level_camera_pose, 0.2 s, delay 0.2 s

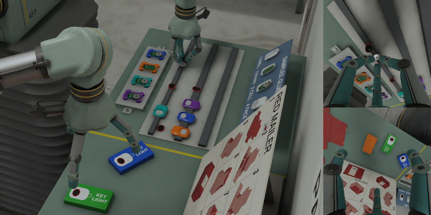R -118 726 687, 0 100 0, 36 0 93, 142, tips 0 -82 147, 71 41 147, -71 41 147. L 82 916 1266, 0 100 0, 95 0 -30, 14, tips 0 15 147, 13 -8 146, -13 -7 147. Camera 946, 1 66 75, 100 -2 0
R470681422500600500536500593142t500500500i500500500m500500500 L520729567500600500595500470014t500500500i500500500m500500500

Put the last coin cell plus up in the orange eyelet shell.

R470682422500600500536500593142 L520733567500600500595500470015
